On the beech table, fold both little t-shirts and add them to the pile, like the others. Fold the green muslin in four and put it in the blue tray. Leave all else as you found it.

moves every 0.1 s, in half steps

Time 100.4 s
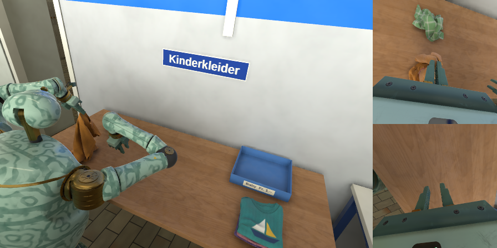C530 R430672469511595529544469584026e487643424 L362648516533586539587488453005e274615484

hold
hold
hold
hold
hold
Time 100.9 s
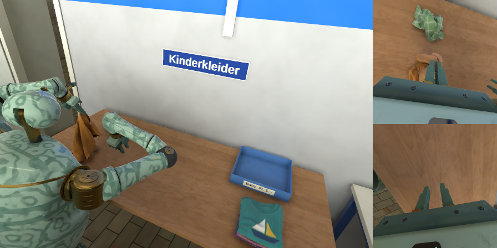C530 R430672469511595529544469584026e487643424 L362648516533586539587488453005e274615484

hold
hold
hold
hold
hold
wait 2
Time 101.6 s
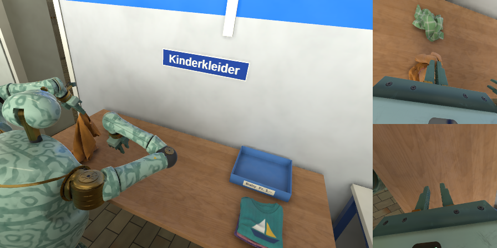C530 R430672469511595529544469584026e487643424 L362648516533586539587488453005e274615484

L512468494505502493500e503484495
L524436490511504488500e505474493
L528424488515504486500
L530428489515504486500
L531430490514504487500
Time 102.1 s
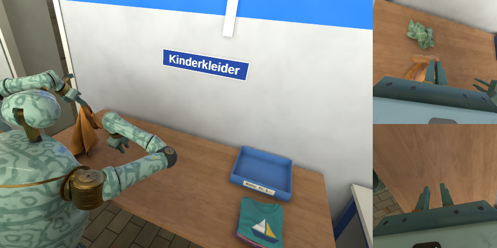C530 R430672469511595529544469584026e487643424 L369631513543577547584485448005e276610483

L531430490514504487500
L531432487514506487500
L531434487514506487500
L530436489512504489500
L531438490512504489500
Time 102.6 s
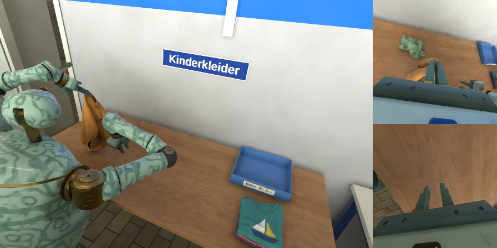C530 R430672469511595529544469584026e487643424 L377615511551568553581483444005e281603482

L532438488512504489500
L534440487514504490500
L534440487514504490500
L532442488512504489500e522474493
L532444488512504489500
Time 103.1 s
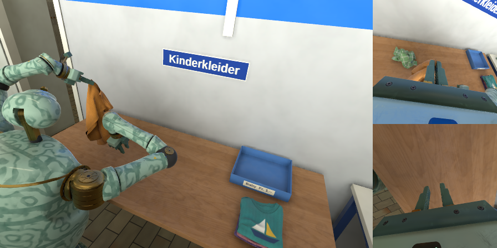C530 R430672469511595529544469584026e487643424 L387598508559555559577483438005e287596482

L531450487513504492500
L518468491
hold
L498498499501500498500
hold
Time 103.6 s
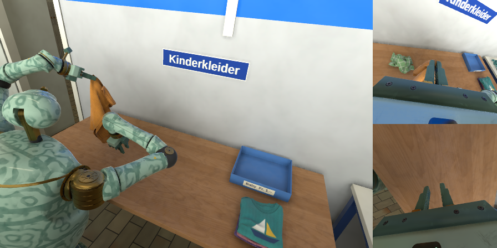C530 R430672469511595529544469584026e487643424 L390592507562550561576484437005e290593481

hold
hold
hold
hold
hold
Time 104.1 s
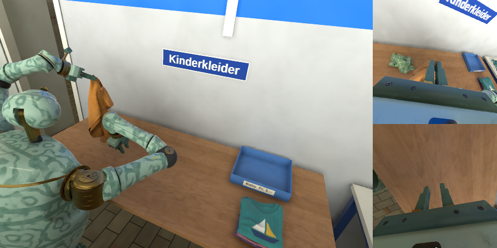C530 R430672469511595529544469584026e487643424 L390592507561550561576484437005e290593481

hold
hold
hold
hold
hold
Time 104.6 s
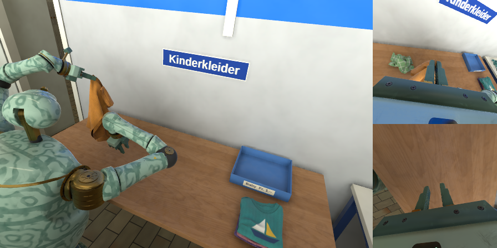C530 R430672469511595529544469584026e487643424 L390592507561550561576484437005e290593481

hold
hold
hold
hold
hold
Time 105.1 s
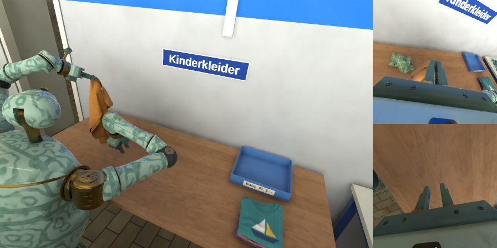C530 R430672469511595529544469584026e487643424 L390592507561550561576484437005e290593481

hold
hold
hold
hold
hold
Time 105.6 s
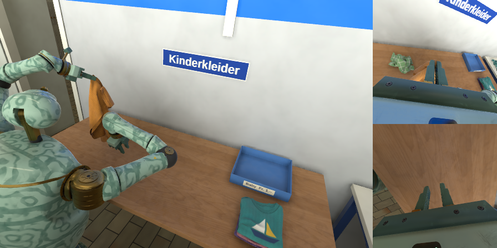C530 R430672469511595529544469584026e487643424 L390592507561550561576484437005e290593481

hold
hold
hold
hold
hold
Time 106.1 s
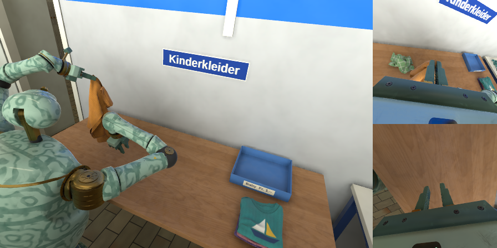C530 R430672469511595529544469584026e487643424 L390592507561550561576484437005e290593481

hold
hold
hold
hold
hold
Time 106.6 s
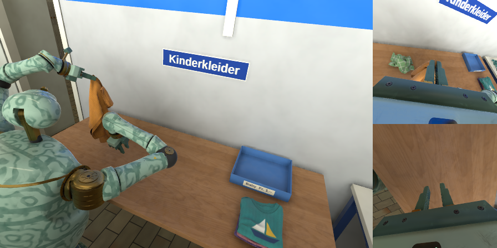C530 R430672469511595529544469584026e487643424 L390592507561550561576484437005e290593481

hold
hold
hold
hold
hold
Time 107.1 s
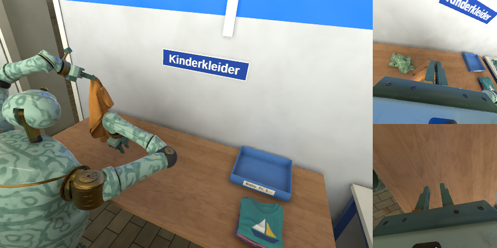C530 R430672469511595529544469584026e487643424 L390592507561550561576484437005e290593481

hold
hold
hold
hold
hold
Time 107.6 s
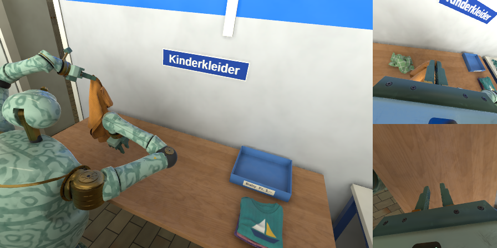C530 R430672469511595529544469584026e487643424 L390592507561550561576484437005e290593481

hold
hold
hold
hold
hold
hold
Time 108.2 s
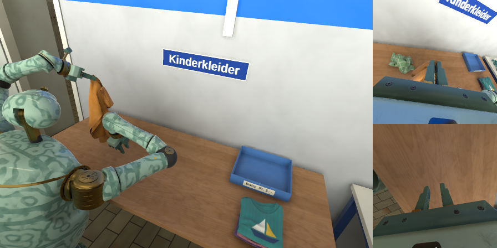C530 R430672469511595529544469584026e487643424 L390592507561550561576484437005e290593481

hold
hold
hold
hold
hold
hold
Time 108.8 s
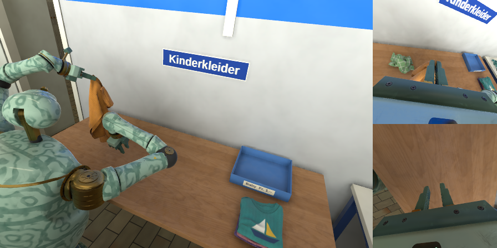C530 R430672469511595529544469584026e487643424 L390592507561550561576484437005e290593481

hold
hold
hold
hold
hold
R500500500502496508540 L501490498
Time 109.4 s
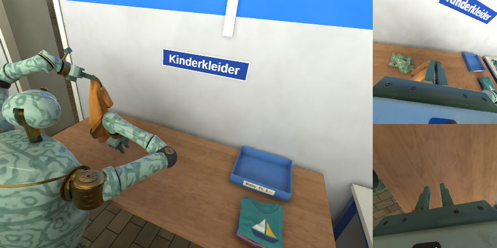C530 R430672469510595529544469585027e487643424 L390592507561550561576484437005e290593481

R501502503505494518540 L501484498
R501502503507492522530 L501480498
R499502504507492522500 L498480499
R498502506507494522500 L498482499
R495502507507494522500 L499484497
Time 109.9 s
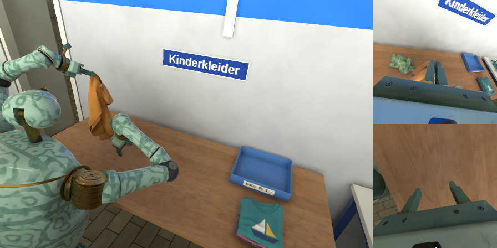C530 R430673470488593534544474586070e489656418 L390588507561550561576484437005e292591480

R495502507507494522500e494556481 L501484498
R495502507507494522500e491556482 L499482497
R493502507507494522500e488552482 L498482499
R493500507507496522500e486548481 L498484499
R492500509507496522500 L498486499
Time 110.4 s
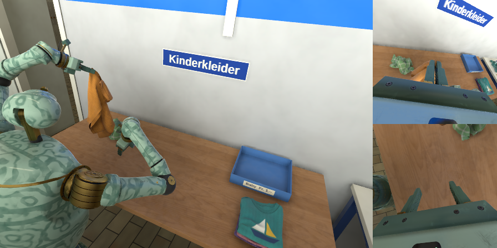C530 R428673472467586539545478587070e487670413 L390583507561550561576484437005e293590480

R492500509507496522500 L499486497
R492500509508498523500 L501488498
R492500509508498523500 L501488498
R492500509507498522500 L498486499
R490500510507500522500e472544488 L498488499e507502505
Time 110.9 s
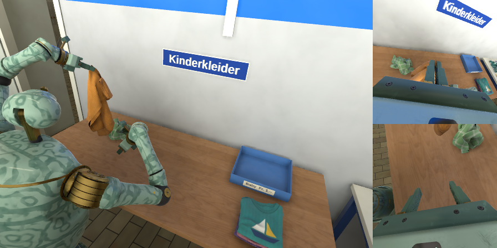C530 R426674475451576542547482587070e482682408 L390581507561550561576484437005e294588479

R489500509508500523500e467546487 L498490499e509504508
R488500511508500523500e467544487 L500492500e508504506
R486498513508502523500e465540488 L501490498e506500502
R485496511508502523500e462538491 L499490497
R482496512508502523500e460536492 L499490497
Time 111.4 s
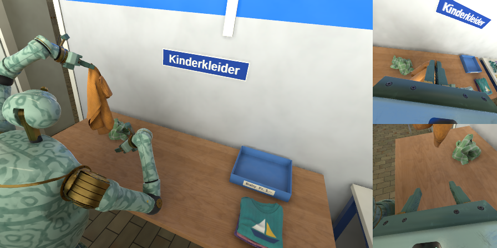C530 R422673478435559548551487585070e473693405 L390578507561550561576484437005e296589480

R481498514508502523500e457536492 L498490499
R480498515508502523500e451534493 L498490499
R480496515508502523500 L498492499
R479496517507502525500 L499492497
R476496517507504525500 L501492498
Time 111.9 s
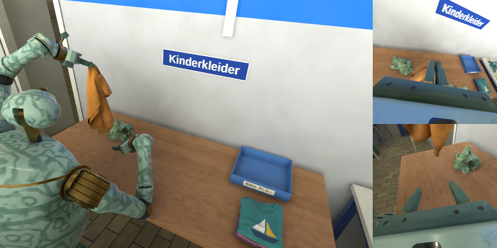C530 R418673482427544552554491583070e463701403 L390576507562550561576484437005e296588480

R503498499500500500500 L500500500
hold
hold
hold
hold
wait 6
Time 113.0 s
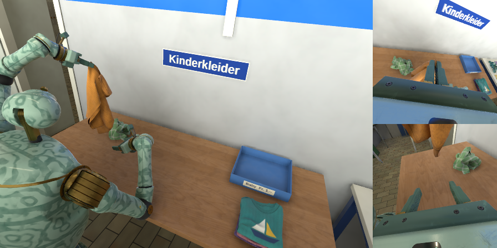C530 R418673482427544552554491584070e463701403 L390576507561550561576484437005e296588480

Re523490492
R498498499e560472481
Re580456475
Re584446473
R498498499e580438475
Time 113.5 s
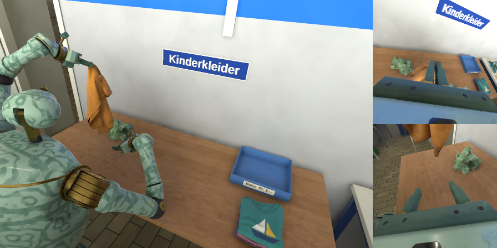C530 R418673482428545552555491583070e478692399 L390576507561550561576484437005e296588480

Re572432480
R499500497502498501500e566430482
Re559426485
Re551424489
Re542422492
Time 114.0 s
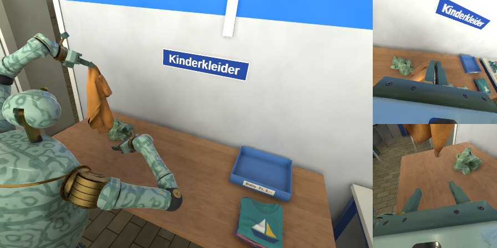C530 R418673482427544552554490583070e495673395 L390576507561550561576484437005e296588480

R499498497e535424495
Re528426498
Re520440499
hold
hold
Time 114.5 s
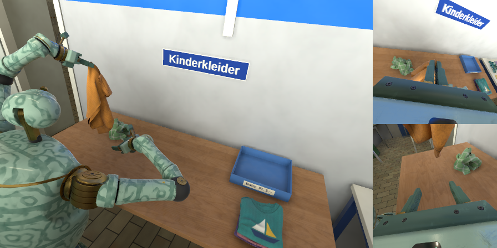C530 R418673482427544553554490583070e501657394 L390576507561550561576484437005e296588480

hold
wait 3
R480496511498506506500
R459494520498514510500
R452494523498516510500
R454494524498514510500
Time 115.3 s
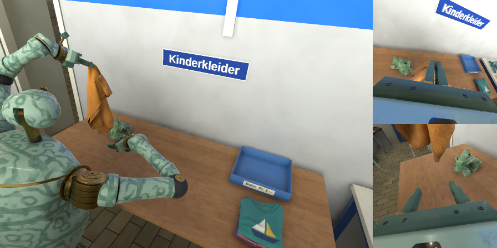C530 R412672485429541557561495579070e499659400 L390576507561550561576484437005e296588480

R454494524498512510500
R455496527499510509500
R456498528499508504500e472516544
R456498528501506503500e470512543
R458500529e469512542
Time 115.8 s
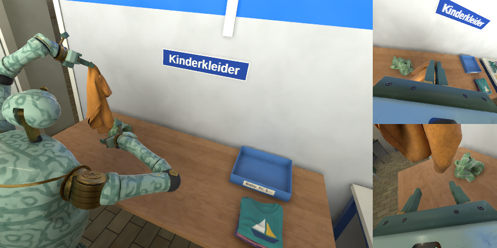C530 R399671493432538562567500574070e491663411 L390576507561550561576484437005e296588480

R460502530e466512542
R461504531500500500500
R462504534
R462504537
R466506535
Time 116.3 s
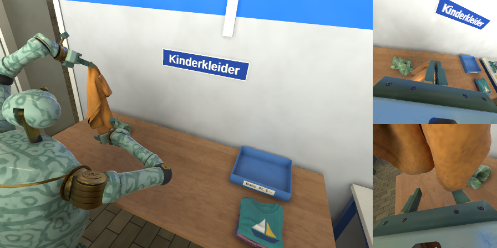C530 R388673502432538562568500574070e481665423 L390576507561550561576484437005e296588480

R481504521
R494500505
hold
hold
hold
hold
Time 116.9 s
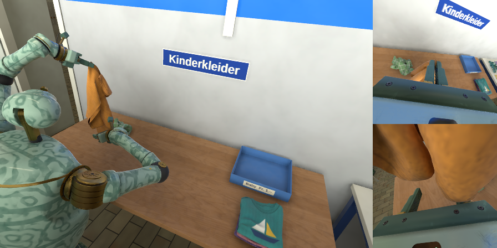C530 R386673505432538563568500574070e479666425 L390576507561550561576484437005e296588480

hold
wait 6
R493500514
R485500529
R483502532
R485502529
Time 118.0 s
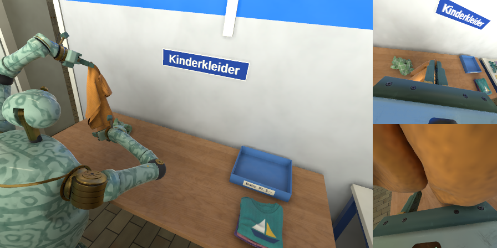C530 R383674511432538562568500574070e475665428 L390576507561550561576484437005e296588480

R485502526
R483502525
R481504524
R482506519
R481508516
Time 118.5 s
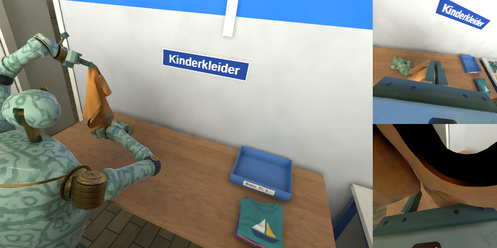C530 R378675517432538563568500574070e469665433 L390576507561550561576484437005e296588480

R483508515
R489506509
hold
hold
hold
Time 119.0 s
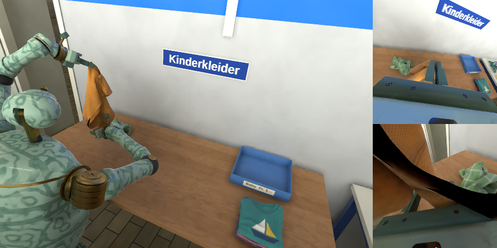C530 R376677519432538563568500574070e466665435 L390576507561550561576484437005e296588480

hold
R498498499500500500492
hold
R500498500500500500492
hold
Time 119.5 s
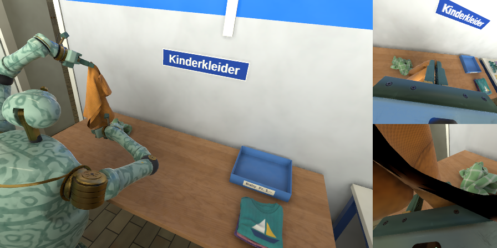C530 R376677519432538563568500574054e466665435 L390576507561550561576484437005e296588480

R501500498500500500492
R499500497
R499498497500500500492
hold
R500498500500500500492
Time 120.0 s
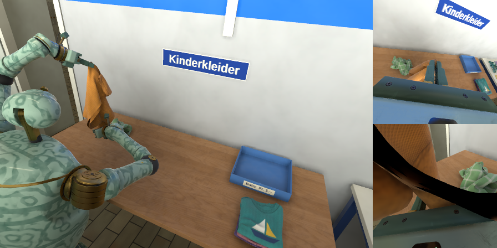C530 R376677519432538563568500574029e466665435 L390576507561550561576484437005e296588480

hold
R498500499500500500492
hold
R499498497500500500492
R501498498
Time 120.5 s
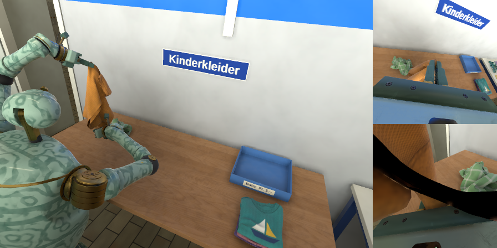C530 R376677519432538563568501574014e466665435 L390576507561550561576484437005e296588480

R500498500500500500494
hold
R498500499500500500497
hold
hold
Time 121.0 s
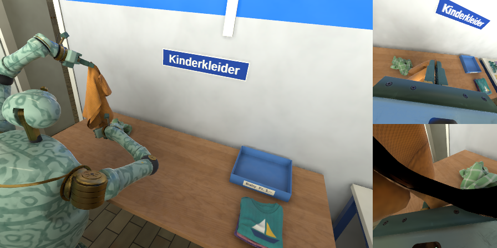C530 R376677519432538562568501574003e466665435 L390576507561550561576484437005e296588480

R501498498
hold
hold
hold
hold
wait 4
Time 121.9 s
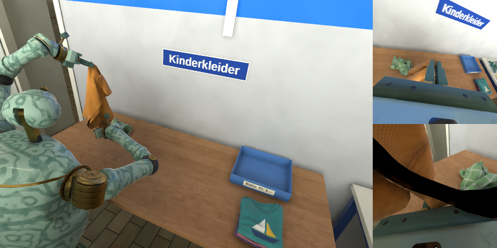C530 R376677519432538562568501574003e466665435 L390576507561550561576484437005e296588480

R524492487 L493504503
R549486475 L487508505499502502500
R559482471502500501500 L484510506
R559478471 L481510506499502502500
R557474471502502501500 L479512510499504502500
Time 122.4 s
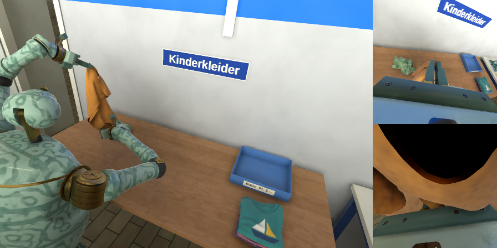C530 R386674514432537563568500573003e477663428 L387578508562551560575484436005e293590480

R555472473502502501500 L480514508499504502500
R553470473501502503500 L480516508499504502500
R551466475501502503500 L479518510499504502500
R550464476502502501500 L478518511501504503500
R549462475502502501500 L478518511501504503500
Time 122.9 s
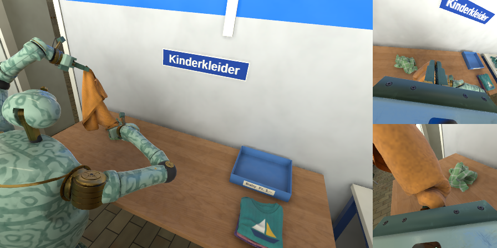C530 R402665507433535565570501572003e488659418 L381584512563553557573485433005e287596482

R547460474503502502500 L475520512502504501500
R547454474503504502500 L472524512502506501500
R547448474503506502500 L471526514502506501500
R547442474503506502500 L470528516501508503500
R546438476505506503500 L467530516501508503500
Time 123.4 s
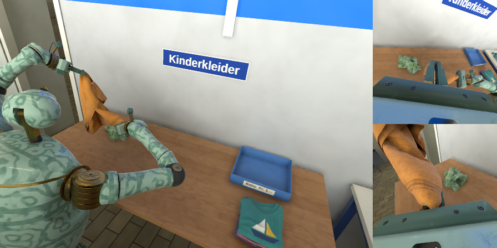C530 R416652500435532569573500568003e497652408 L373590516565553554569487429005e280604482

R543436476505508503500 L467532516501508503500
R539434476504510505500 L470534516503508502500
R535432478502508504500 L470534516503508502500
R530434482503508502500 L474534513502508501500
R526436484503508502500 L476534513499508502500
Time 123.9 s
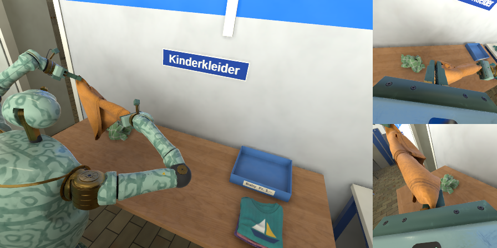C530 R426634495440527575578501562003e502644399 L365600520568553550564490424005e271614481

R522440486503508502500 L480534511499506502500
R521442488503506502500 L483532507499506502500
R518442488503506502500 L483534507499506502500
R515444489503506502500 L484534509500508500500
R514444490503508502500 L484534509500506500500
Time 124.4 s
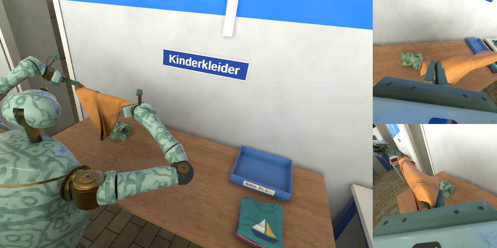C530 R431619491444524579582501557003e503637396 L361609523571554545559489420005e266621479

R514444490503508502500 L485536507499506502500
R511444491503506502500 L487536505499506502500
R508444491503506502500 L489536505499506502500
R506444492503506502500 L489536505498506503500
R505448493502506501500e498466496 L491536503498506503500
